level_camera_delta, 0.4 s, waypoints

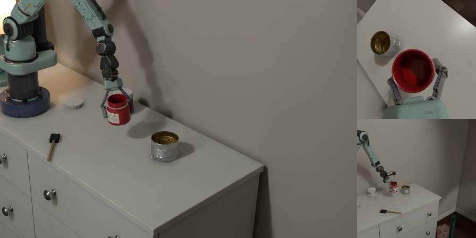R -153 831 1611, 23 86 -47, -95 9 -29, 70. Camera 936, 2 46 89, 100 -3 0

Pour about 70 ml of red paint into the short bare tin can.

R605483493516483491490
